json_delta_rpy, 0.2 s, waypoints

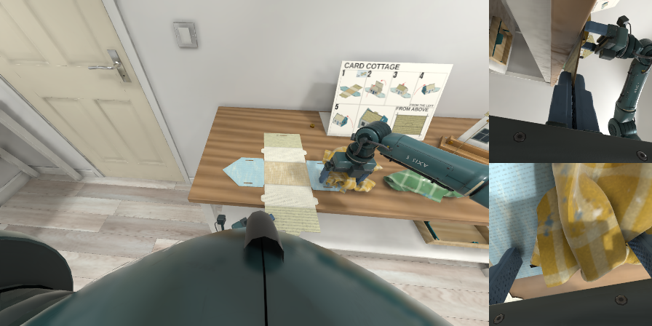R 481 -301 20, 0 0 -100, -1 -100 0, 110. L 328 -56 1, 55 -83 1, -1 1 100, 1. Base. Head 4 49. Camera 106 6 525, 65 5 -76, 8 -100 0

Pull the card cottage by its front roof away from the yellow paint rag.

{"right": {"position": {"x": 0.0, "y": 0.0, "z": -0.3}, "rotation": {"roll": 0.1, "pitch": 0.0, "yaw": 0.0}, "grip": 0.64}, "left": {"position": {"x": 0.1, "y": -0.1, "z": 0.0}, "grip": 0.00}, "base": {"forward": -0.2, "left": 0.1, "turn_left": 0.0}}
